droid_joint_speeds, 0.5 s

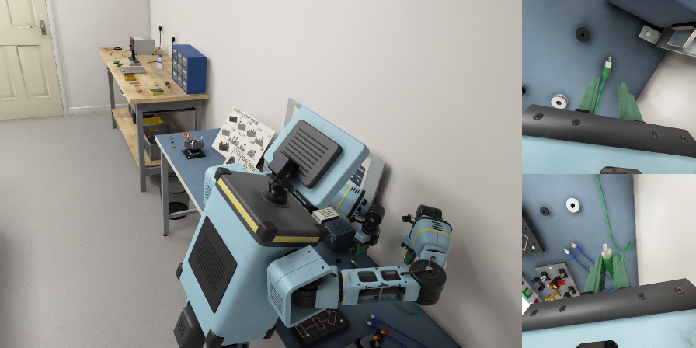R joints 118 32 -93 78 97 -94 -47, 570 -209 224, 0 -1 -100, 100 4 0, 13. L joints 107 1 -103 59 -85 79 -25, 565 0 82, 1 2 -100, 99 14 1, 30. Torso joints 470. Base. Camera -506 -792 1156, 46 72 -52, 87 -47 12

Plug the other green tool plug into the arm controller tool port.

[0.00, 0.00, 0.00, 0.00, 0.00, 0.00, 0.00, 1.00, -0.21, -0.06, -0.09, -0.12, -0.11, -0.18, -0.04, 0.72, 0.000, 0.000, 0.000, 0.000]
